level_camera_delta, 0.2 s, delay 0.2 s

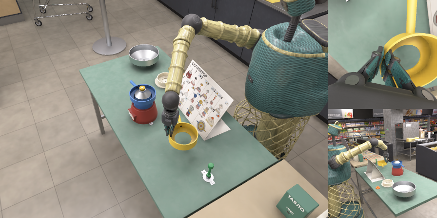R 36 1071 895, 0 100 -1, 96 0 -27, 7. Base. Camera 1192, 0 71 70, 100 0 0

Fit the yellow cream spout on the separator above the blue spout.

R491474526500534500493 B500500500
